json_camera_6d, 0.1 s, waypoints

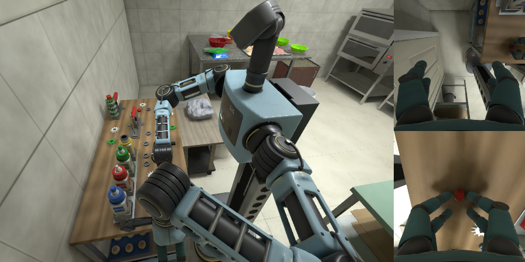R -137 251 833, -4 75 67, -95 19 -27, 27, tips 19 -22 131, 19 22 131, -19 22 131, -19 -22 131. L -63 260 439, -4 75 67, -18 -66 73, 112, tips 19 66 131, 19 -66 131, -19 -66 131, -19 66 131. Base. Camera 1628, 5 -75 -66
{"right": {"position": [-0.137, 0.251, 0.833], "rotation": [0.321, 0.640, -0.698, -0.946, 0.185, -0.265], "gripper": 0.027, "thumb": [0.019, -0.022, 0.131], "index": [0.019, 0.022, 0.131], "middle": [-0.019, 0.022, 0.131], "ring": [-0.019, -0.022, 0.131]}, "left": {"position": [-0.063, 0.260, 0.439], "rotation": [-0.982, 0.091, -0.166, -0.184, -0.660, 0.728], "gripper": 0.112, "thumb": [0.019, 0.066, 0.131], "index": [0.019, -0.066, 0.131], "middle": [-0.019, -0.066, 0.131], "ring": [-0.019, 0.066, 0.131]}, "base": [0.000, 0.000, 0.000]}

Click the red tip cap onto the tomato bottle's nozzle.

{"right": {"position": [-0.137, 0.253, 0.835], "rotation": [0.321, 0.640, -0.698, -0.946, 0.184, -0.266], "gripper": 0.027, "thumb": [0.019, -0.022, 0.131], "index": [0.019, 0.021, 0.131], "middle": [-0.019, 0.022, 0.131], "ring": [-0.019, -0.022, 0.131]}, "left": {"position": [-0.063, 0.260, 0.439], "rotation": [-0.982, 0.090, -0.167, -0.184, -0.660, 0.729], "gripper": 0.112, "thumb": [0.019, 0.066, 0.131], "index": [0.019, -0.066, 0.131], "middle": [-0.019, -0.066, 0.131], "ring": [-0.019, 0.066, 0.131]}, "base": [0.000, 0.000, 0.000]}
